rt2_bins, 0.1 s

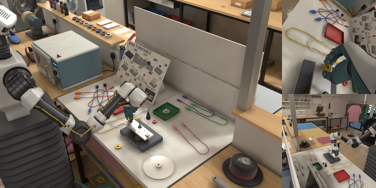R 482 -272 955, -1 0 -100, 14 99 0, 17, tips 15 30 124, 23 60 125, 6 64 126, -10 42 56, -22 42 51. Camera -87 -1423 1955, 41 73 -55, 86 -51 -5

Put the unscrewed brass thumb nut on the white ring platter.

0 128 126 137 128 128 123 251 128 128 128 128 128 128 128 128 128 128 128 128 128 128 128
